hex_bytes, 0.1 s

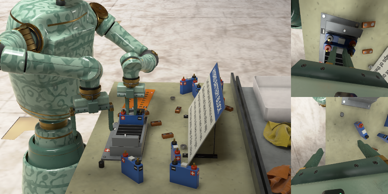R -186 667 1359, 0 100 1, 96 0 27, 110. L -72 770 1726, -2 100 1, 100 2 -9, 20. Base. Camera 875, -1 38 93, 100 2 0

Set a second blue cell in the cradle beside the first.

800800800800800800000805801831800800800FED800800800
